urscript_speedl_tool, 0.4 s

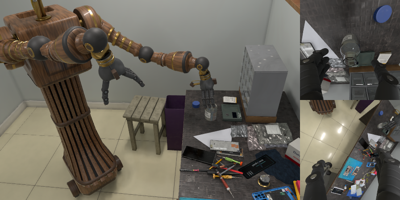R -149 509 778, 20 96 19, 86 -27 43, 126, tips 0 -75 145, 23 74 147, 0 74 147, -23 74 147. L 281 871 1170, 24 97 -8, 33 0 94, 110, tips 0 66 145, 23 -62 147, 0 -62 147, -23 -62 147. Camera 1014, -5 59 81, 100 9 0

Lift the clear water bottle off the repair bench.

speedl(in_tool([-0.039, 0.016, 0.137, -0.37, 0.12, 0.30]), a=5) # right
rq_move(0) # right
set_thumb([0.000, 0.000, 0.000]) # right
set_index([0.000, 0.000, 0.000]) # right
set_middle([0.000, 0.000, 0.000]) # right
set_ring([0.000, 0.000, 0.000]) # right
speedl(in_tool([0.001, 0.000, 0.029, 0.00, 0.00, 0.00]), a=5) # left
rq_move(53) # left
set_thumb([0.000, -0.010, 0.000]) # left
set_index([0.000, 0.012, 0.000]) # left
set_middle([0.000, 0.012, 0.000]) # left
set_ring([0.000, 0.012, 0.000]) # left
